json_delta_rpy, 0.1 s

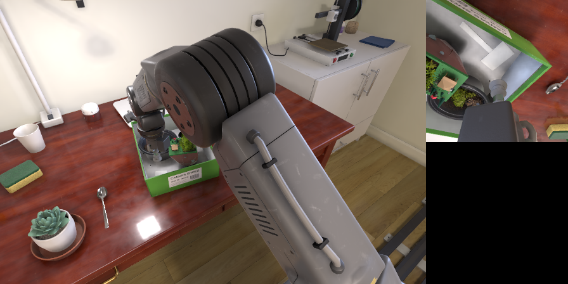R 608 39 89, 0 0 -100, -55 84 0, 40. Base. Camera 105 187 582, 63 -42 -65, -55 -83 1

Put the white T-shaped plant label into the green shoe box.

{"arm": {"position": {"x": -2.4, "y": -0.2, "z": 19.3}}}
